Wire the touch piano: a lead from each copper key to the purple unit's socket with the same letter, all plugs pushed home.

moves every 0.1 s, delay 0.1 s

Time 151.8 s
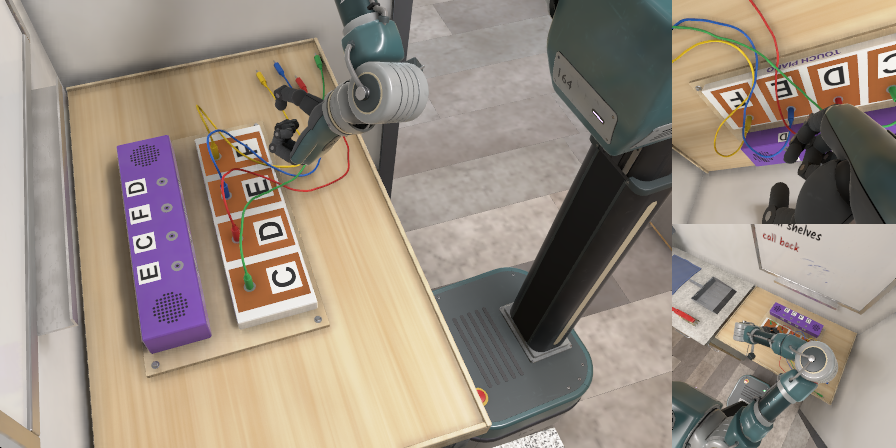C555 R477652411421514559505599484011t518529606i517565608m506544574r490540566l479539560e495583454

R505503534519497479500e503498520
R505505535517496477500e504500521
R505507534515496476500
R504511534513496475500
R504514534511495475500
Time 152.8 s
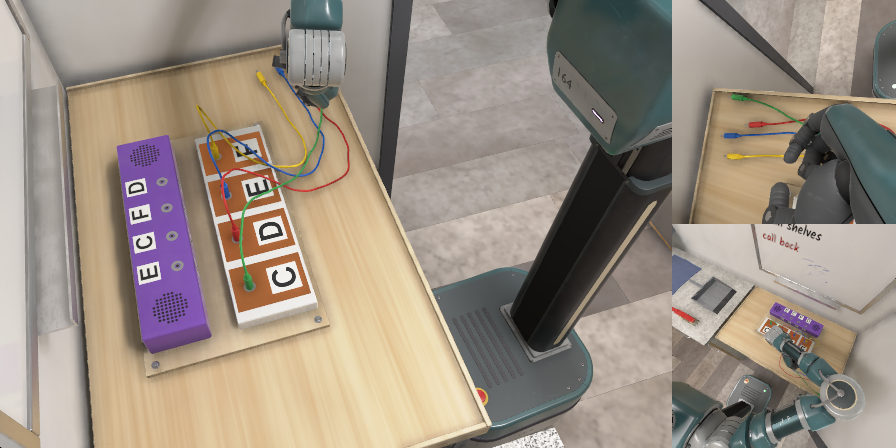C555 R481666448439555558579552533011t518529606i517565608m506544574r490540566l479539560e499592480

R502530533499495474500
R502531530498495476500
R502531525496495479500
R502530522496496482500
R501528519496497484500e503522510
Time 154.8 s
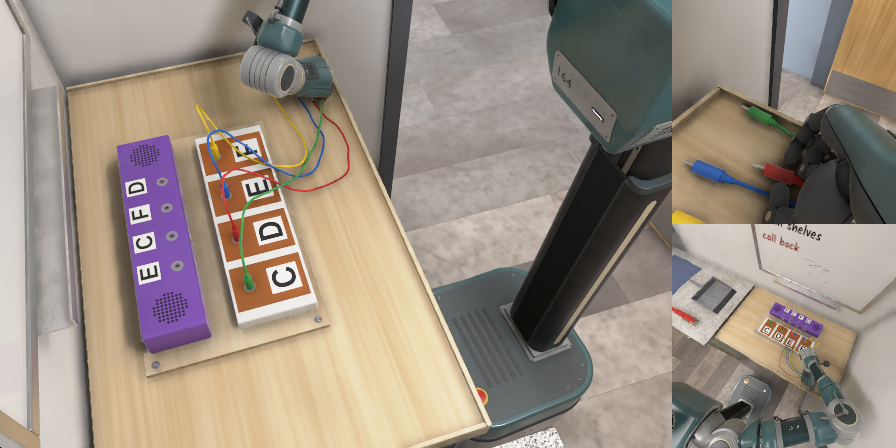C555 R482705479478587544588498547010t518529606i517565608m506544574r490540566l479539560e504614495

hold
Rt498499501
Rr500500501
Rt498502501i500497500
R501500500t498504501i500495500
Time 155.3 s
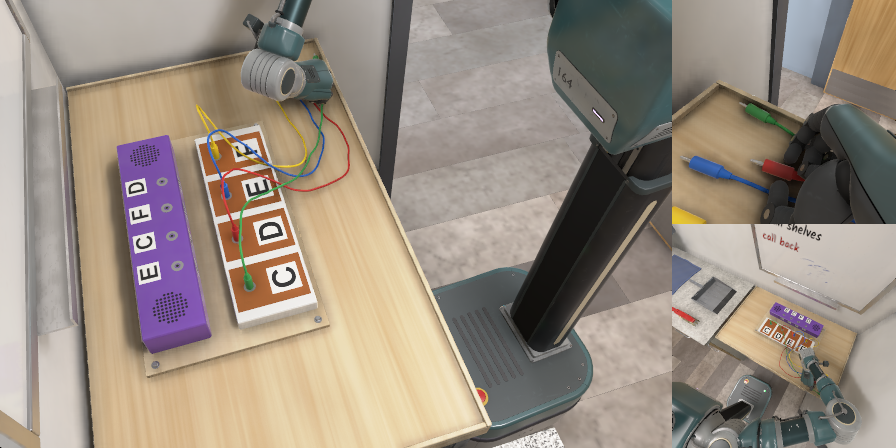C555 R482705479478587544588499547010t519530606i518565608m506544574r490540566l479539560e505615495

R501499501
Rt499504500i501495500
R502500501t499503500i501495500
Ri501495500
Rt499503500i500494500
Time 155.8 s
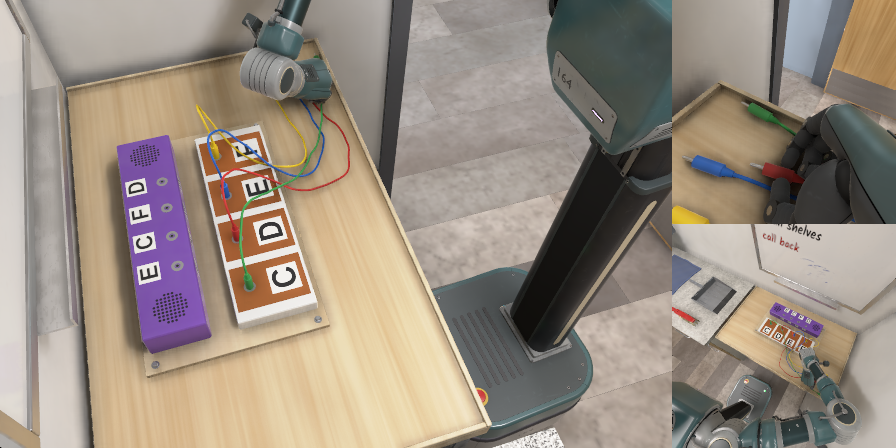C555 R481705479478587544588499547002t518534606i519558608m506544574r490540566l479539560e505614495

Rt500500499i500498499
R502499500t500504498i501495497m500500499r500501498l500500498
R502492500t501508496i502492495m500500497r500500497l501500497
R501483499501501500500r500500497
R499477496500504500500t500508496i501492495m500500497r500500497l501501497
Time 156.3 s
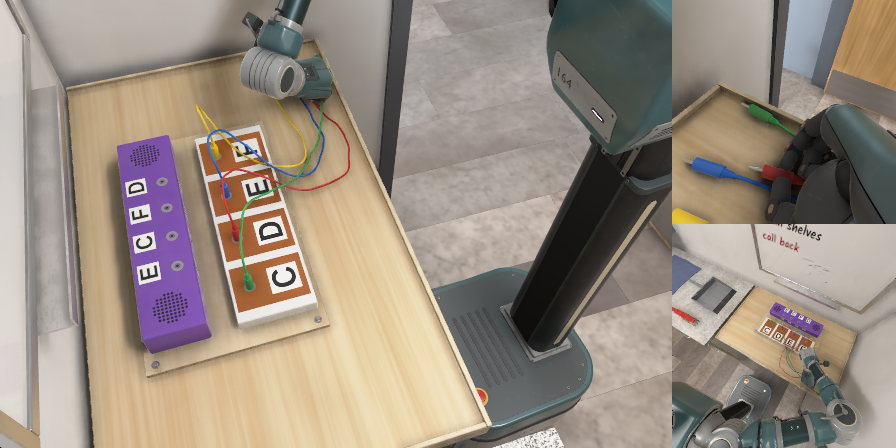C555 R482703480478587544588498547001t518534606i519555608m506544572r490540564l479539558e506613496

R496474493500507500500t500506498i501494497m500500497r500500497
R494475491500510500500t500504499i501496498m500500497r500500497l500500498
R493478490500511500500i501496498m500500497r500500497l500500498
R494484492501509500500m500500497
R496488494501507500500r500501498l500501499
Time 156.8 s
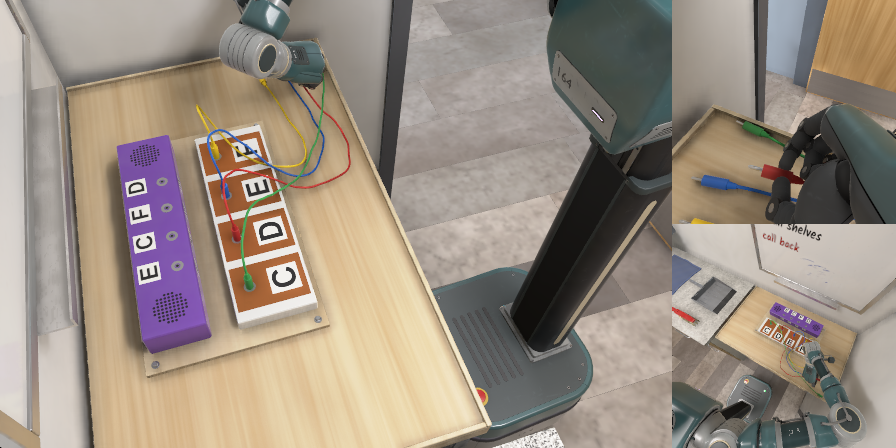C555 R479691476485587547594498533001t518534607i519556609m506544567r490540560l479540554e505610495

R499493497500504500500
hold
Rt500504498r499501499
R501500499
hold
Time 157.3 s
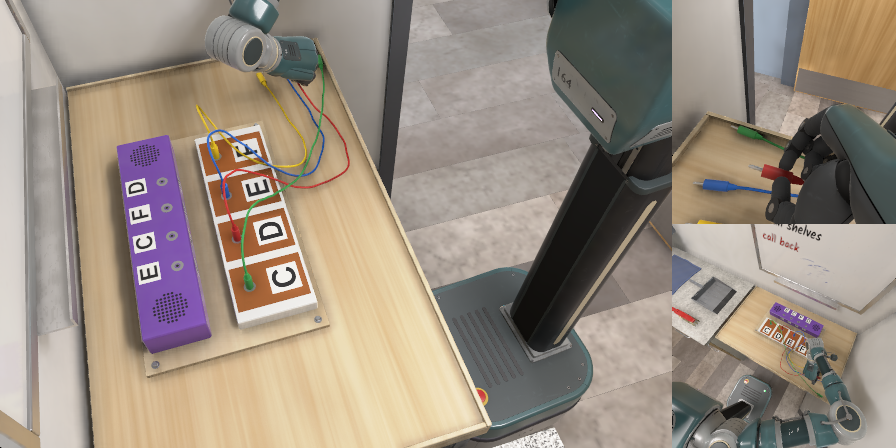C555 R478688475487587548596498529001t518534607i519556609m506544566r490541558l479540553e505610495

hold
hold
hold
hold
R499493496501502505500
R496485492501503510500e502491502
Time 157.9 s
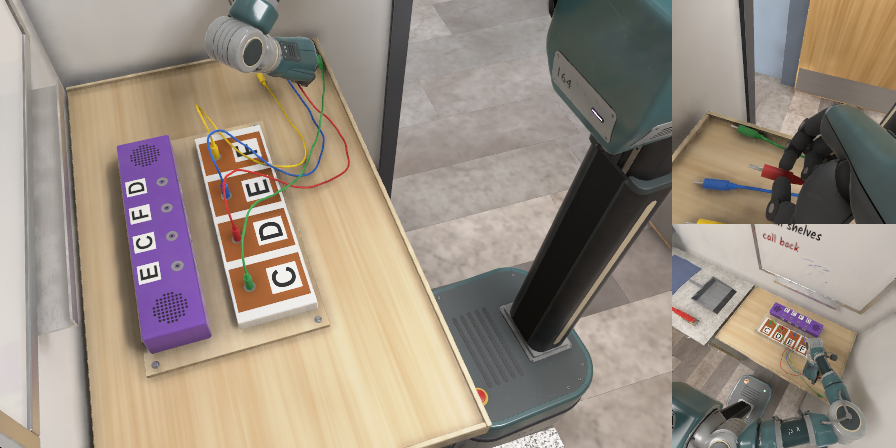C555 R477688474486586549596500528001t518534607i519556609m506544566r490541558l478540553e505609495

R494477487502505516500e503487503
R492473484503506520500e502486501
R490471481502507522500
R489471480501508523500
R489474481500509524500
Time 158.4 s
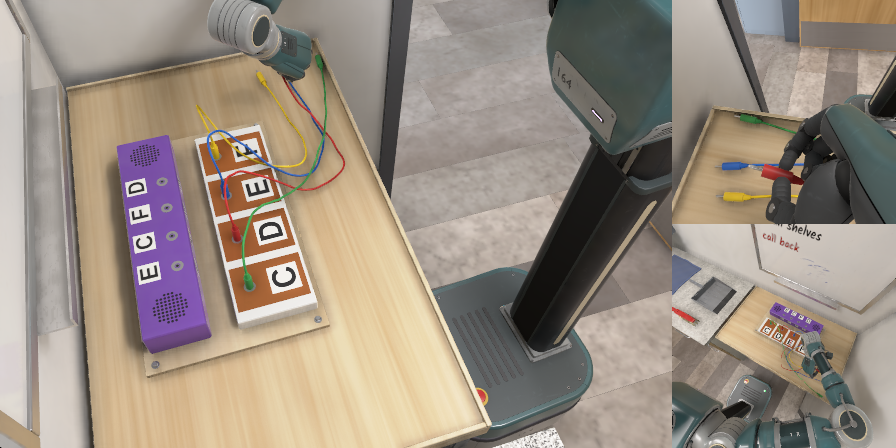C555 R471674466462575554592534518001t518534607i519556609m506544566r490541558l478540553e505603495

R489477481499509524500
R488479480497509524500
R487480479496509524500
R488482480495509523500
R487484480493509523500
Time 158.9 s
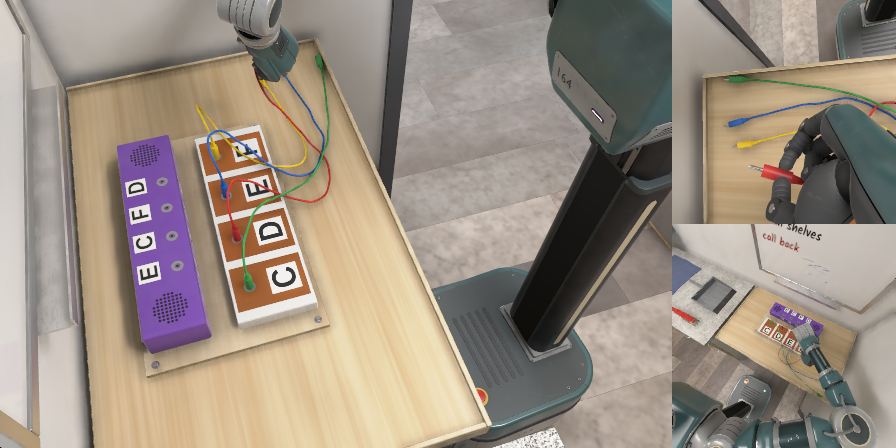C555 R464663457444558559573568502001t518534607i519556609m506544566r490541558l478540553e505599494

R487485480492509523500e500493498
R487486480491509522500
R487488480489509521500
R486490480488509521500
R486491480487508520500
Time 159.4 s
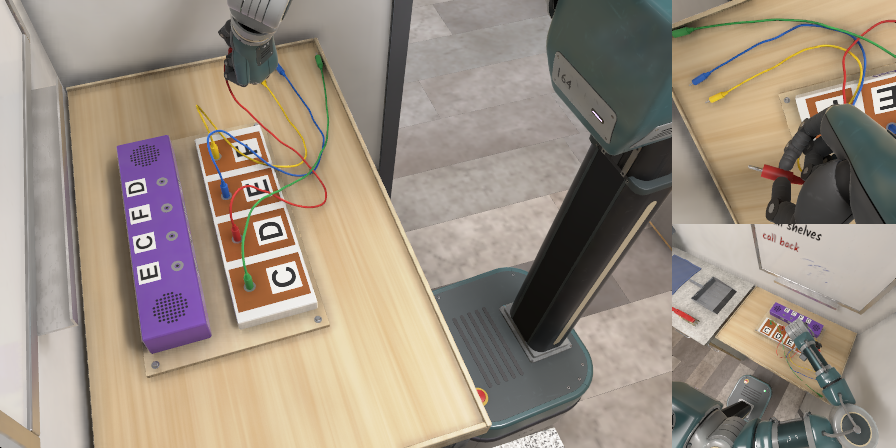C555 R455655446433542561535591476001t518534607i519556609m506544566r490541558l478540553e505597492

R486492479486508519500t501504498m500501499r500501500
R486494479484507519500l500501499
R486495479483507518500e500502501
R486496480482506517500t501505498i500495497
R486498480482506517500t501504498i500496498r500500499
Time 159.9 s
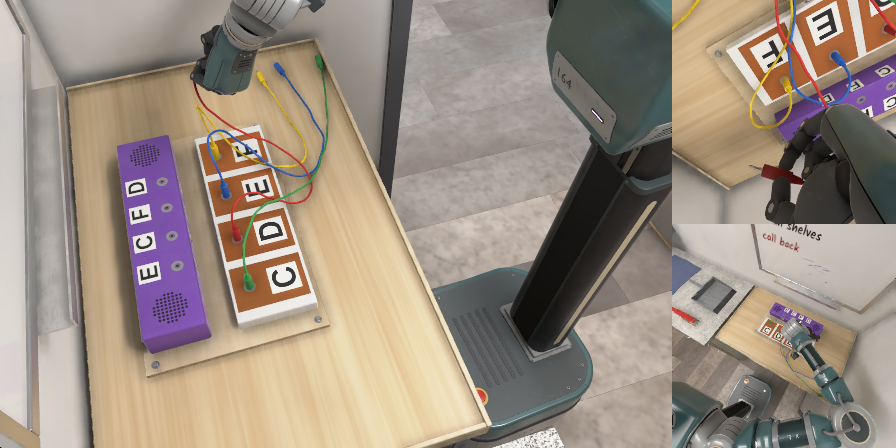C555 R446652435429537560499585447001t518534607i519556609m506545565r490542558l478541552e504598492

R486501480481505516500t501505498i500495498
R486502479479504514500t500506497i501494496m500500499
R486503479478504513500t500507497i502493496r500501499l500500499
R485505480478503513500i502492495m500500499
R485507480478502512500t500508496i501491495m500500499r500501499
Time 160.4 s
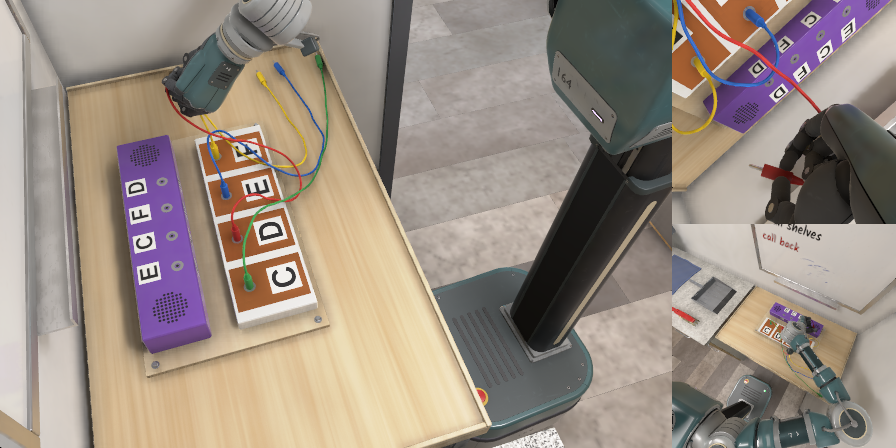C555 R437654424424539552474556421001t518534607i520555609m506545564r490543557l478541551e503604492

R485510480477501511500t500509496i501491495
R485514479476500510500e500518502
R484518479476499509500
R484524479476498508500
R486530481478498507500
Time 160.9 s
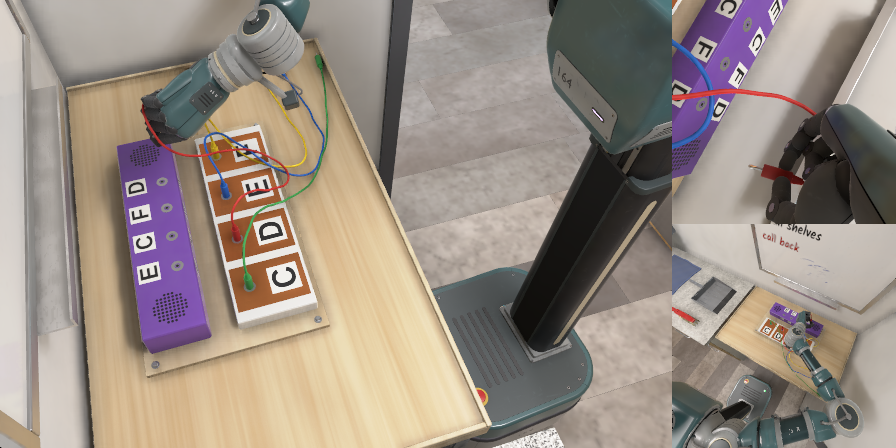C555 R428663412417544535467512406001t518534607i519555609m506545563r490543556l478541551e503615492

R491534487485498504500
R496534493492498502500
R499529497496499501500t501508496i501492495e499517494
R501523499t500505498i500494497
R501512499t500504498i500495497
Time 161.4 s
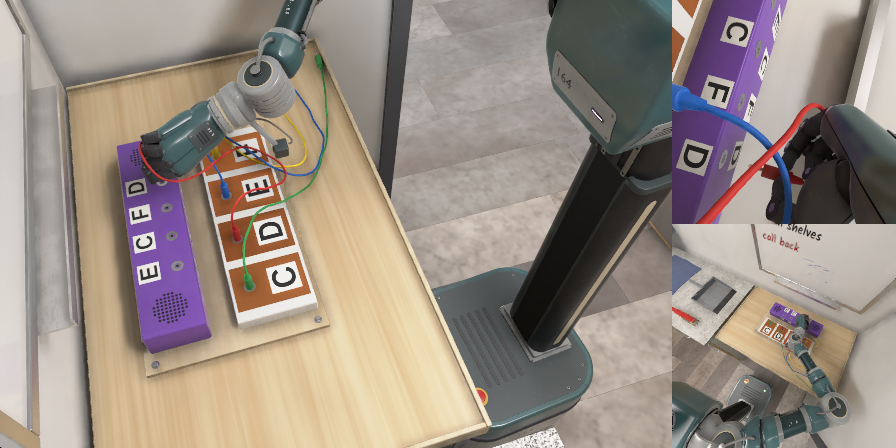C555 R425679408415546526469495405001t518534607i519555609m506545563r490543556l478541551e502627490

R501504500m500500501r500499501l501500501
hold
Rm500500502
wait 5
R502501500501500500500
R503504500
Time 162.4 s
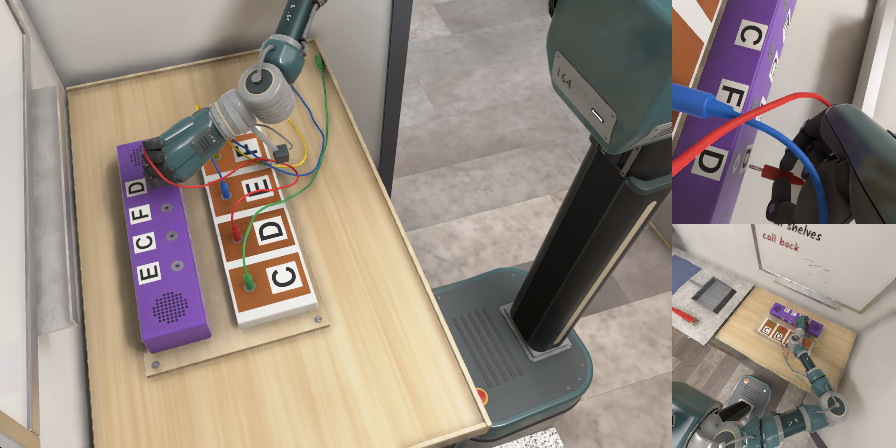C555 R425680409415546526469496405001t518534607i518555609m506545565r490542557l478541552e503627490

R503505500501500500500
R502505499
R502504499
R502504499
R501503500
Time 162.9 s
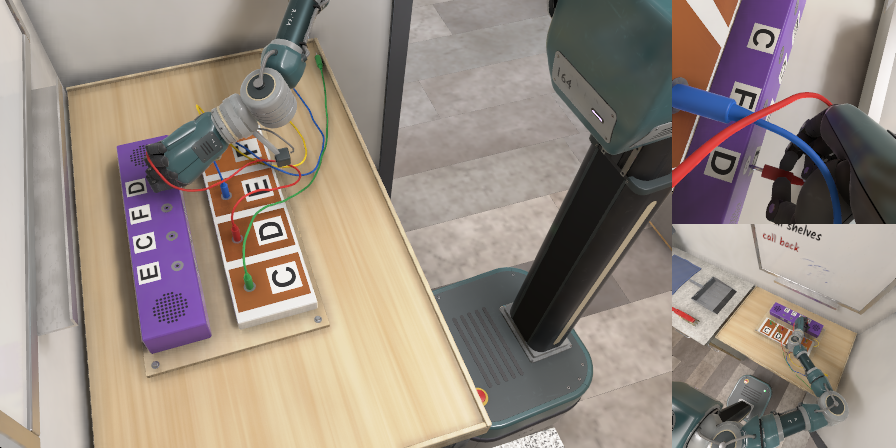C555 R425683409415545526469497405001t518534607i518555609m506545565r490542557l478541552e503628489

R501502499
hold
hold
hold
hold
hold
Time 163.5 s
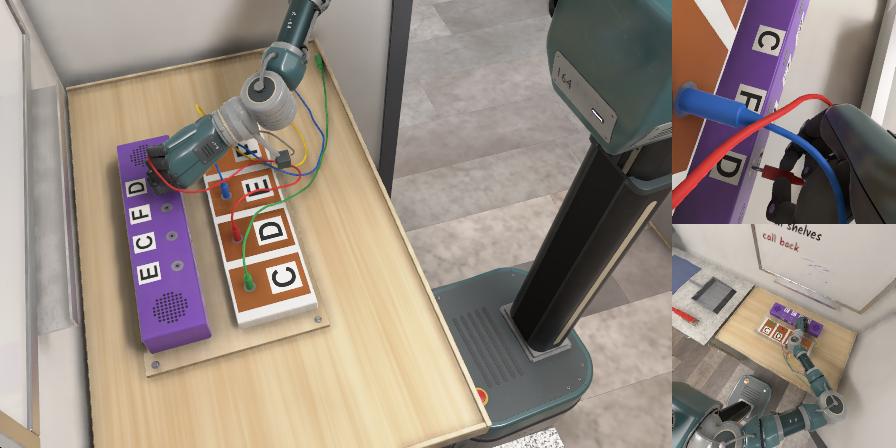C555 R425684409415545526469497405001t517534607i518555609m506545565r490542557l478541552e503629489

R501500500
Rt501508496i502492495r500500501l500499501
R500501501t501512494i502488493
R501503501t502513493i503487492m500500499r500500499l500500499
R502505501t502514492i501485490
R502506502t503517490i501483488m500500498r500501498
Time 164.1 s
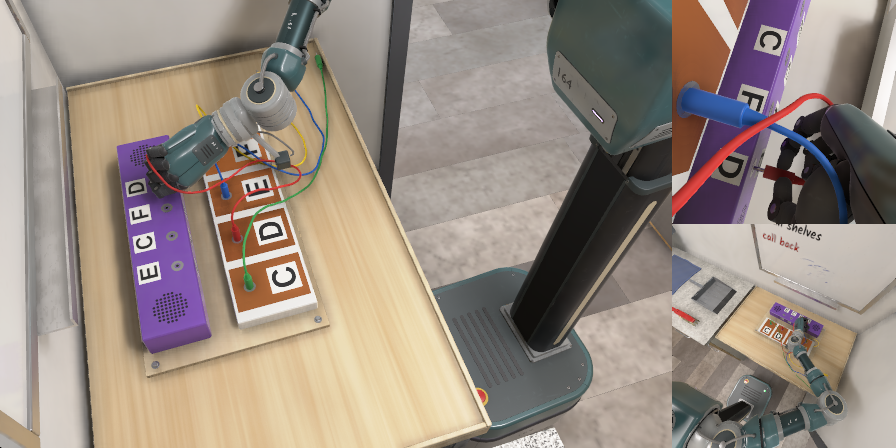C555 R425685409415545526469497405001t516534607i519556609m506545564r490542557l478541552e503630489

R502507501t503519488i504481486l500501499
R502509500t504522486i505479484
R502509500t504524484i505477482
R502508500t505525483i506475480
R503509500
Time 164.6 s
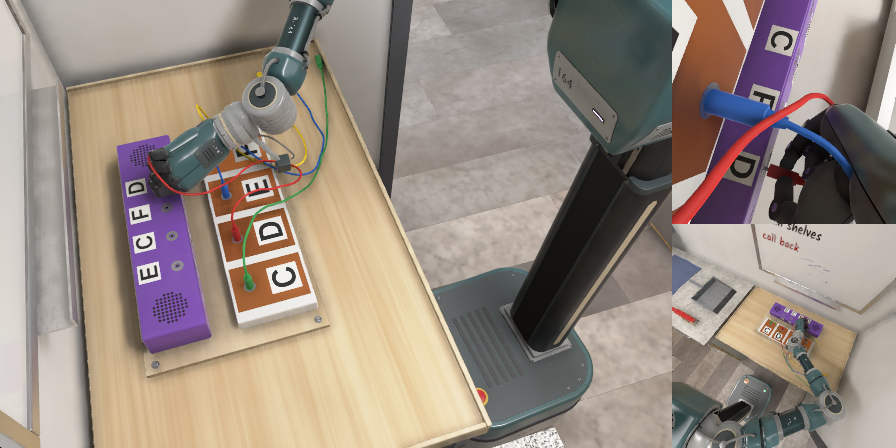C555 R425687409415545526469496405000t516536606i518556609m506545563r490543556l478542551e503631489

R504511500
R505513501
hold
Rt506525483i506474478
hold
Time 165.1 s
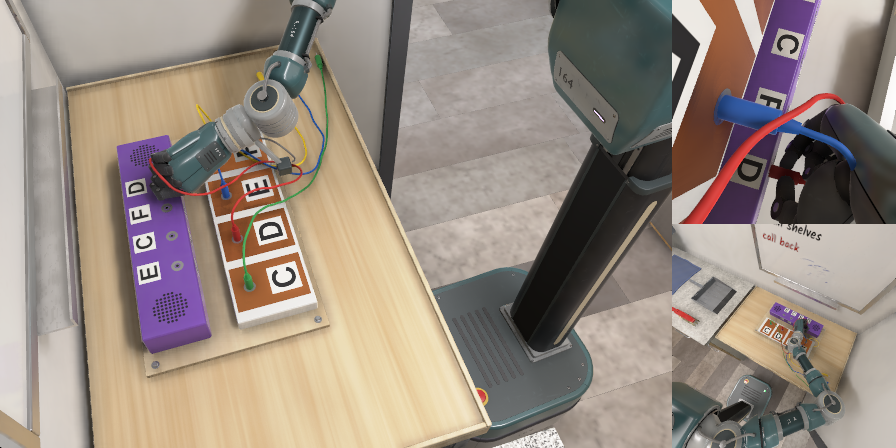C555 R425688409414545526469496405000t515537606i518557610m506545563r490543556l478542551e503632488

hold
R502503500t506522485i506476481m500500501l500500501
R502499500t504511495i503487490m500499505r500498504l501498502
R501498500t503498500i500503497m500501507r500496506l501499504
Rt502493500i499509498m500499509r500499505l501498505
R503498499t502491501i499509499r500500503
R504496498t501493501i499507500r500500502
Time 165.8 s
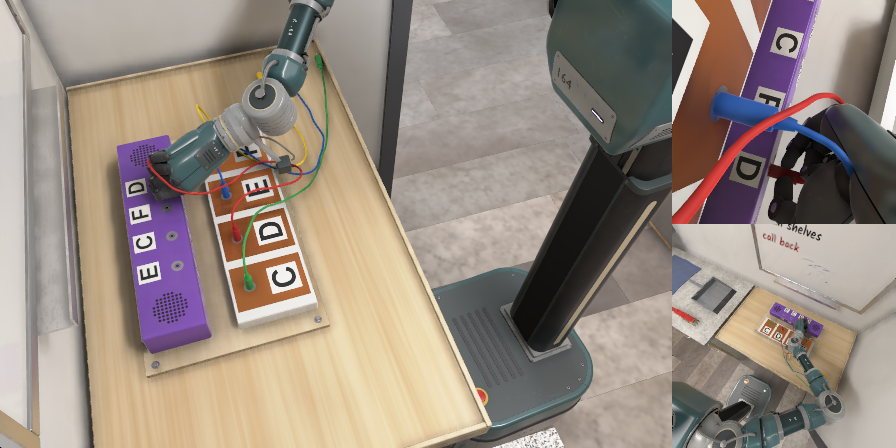C555 R425688409415546526469497405003t517534606i518560607m506544570r490540561l478540555e503631489

R510491496t500498500i500502500m500500502r500500502l500500502e499494501
R516483495i500499500r500500502
R520471497503500500500r500500502l500500502
R522462501508501500500i500499500r500500503
R525459510517503499500
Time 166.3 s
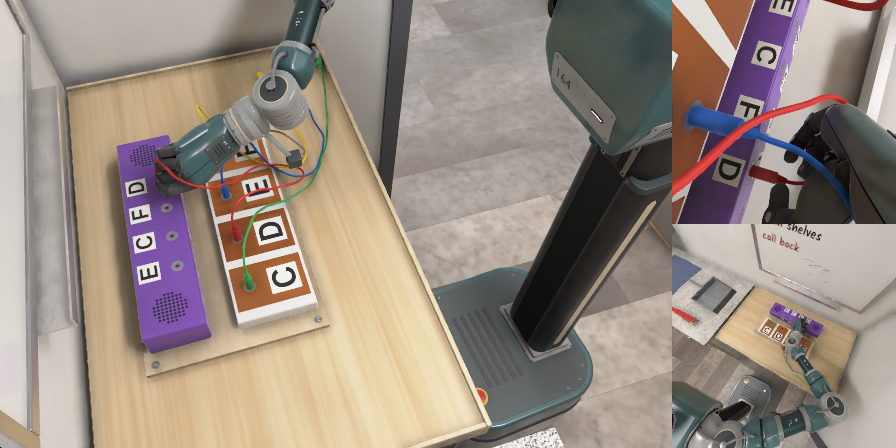C555 R431681408415545527469498405011t517528606i518565608m506543575r490540565l478539558e503628491

R528463520525503497500l501500501
R527469525529503495500
R524475526530503494500r500500499e499473502
R522480525529502492500
R520484524529501491500
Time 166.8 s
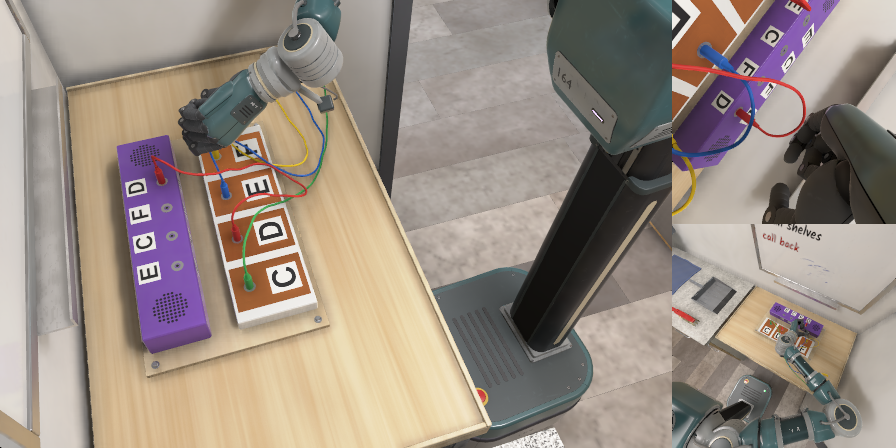C555 R444663419419534547467539414011t517529606i518565608m506543575r490540567l479539560e504614493

R518488524528499489500
R517490524527498488500
R516493524527498486500
R516495523526497485500
R514497523524496484500e501489498
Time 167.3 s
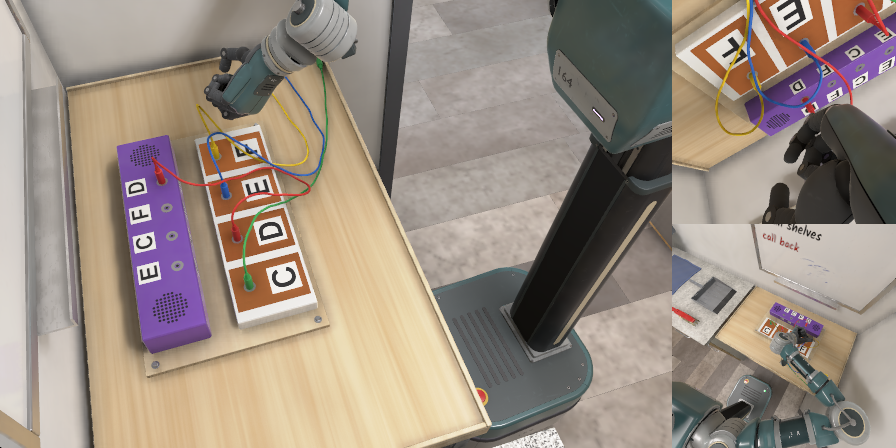C555 R453656433423523559482581444011t517529606i518565608m506543575r490540566l479539560e504605493

R513500523523496482500e501490499
R512502522522495481500e501493500
R512503522520494480500e502495501
R511505522519493479500
R509507521517493478500
